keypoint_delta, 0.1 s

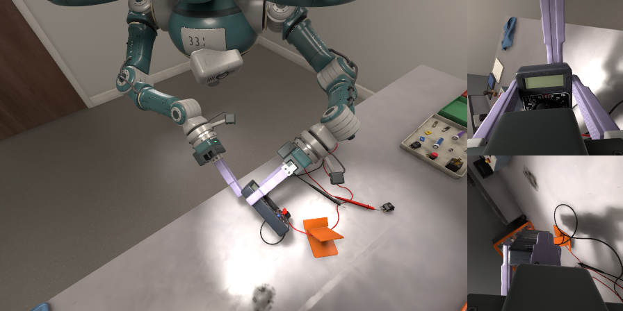R -8 448 255, 54 50 -68, 19 72 67, 0. L 29 431 237, -74 55 -38, 19 72 67, 69. Camera 562, -4 78 63, 100 5 0

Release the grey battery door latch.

R506501497500500500500500500 L500500500498492493502506507
